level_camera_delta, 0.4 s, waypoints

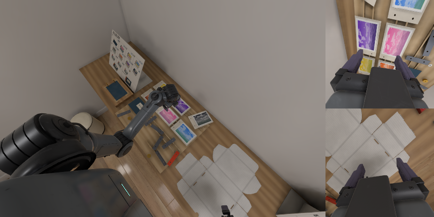R 311 735 -255, 33 94 4, 16 -2 -99, 94. L 63 735 358, 11 98 15, -75 18 -63, 94. Base. Head 47 66. Camera 867, 0 91 41, 100 0 0

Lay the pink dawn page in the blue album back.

L470569471483499512500 B500500500 E502500
